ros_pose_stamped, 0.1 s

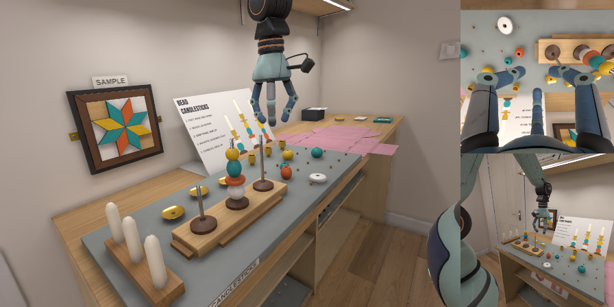R 405 -57 1008, -1 1 -100, 50 87 1, 44, tips 0 -31 146, 26 15 146, -26 15 147. Base. Camera 87 421 1109, 68 -67 -31, -72 -69 -9
pose: {position: {x: 0.4054, y: -0.0566, z: 1.0080}, orientation: {x: -0.258, y: -0.966, z: -0.005, w: 0.005}}
gripper: {position: 0.0444}
thumb: {thumb_x: 0.0000, thumb_y: -0.0306, thumb_z: 0.1463}
index: {index_x: 0.0261, index_y: 0.0149, index_z: 0.1462}
middle: {middle_x: -0.0259, middle_y: 0.0151, middle_z: 0.1466}
base: {forward: 0.0000, left: 0.0000, turn_left: 0.000}

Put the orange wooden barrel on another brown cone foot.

pose: {position: {x: 0.4052, y: -0.0958, z: 0.9733}, orientation: {x: -0.258, y: -0.966, z: 0.000, w: 0.004}}
gripper: {position: 0.0443}
thumb: {thumb_x: 0.0000, thumb_y: -0.0307, thumb_z: 0.1463}
index: {index_x: 0.0265, index_y: 0.0150, index_z: 0.1463}
middle: {middle_x: -0.0259, middle_y: 0.0152, middle_z: 0.1465}
base: {forward: 0.0000, left: -0.0001, turn_left: 0.000}
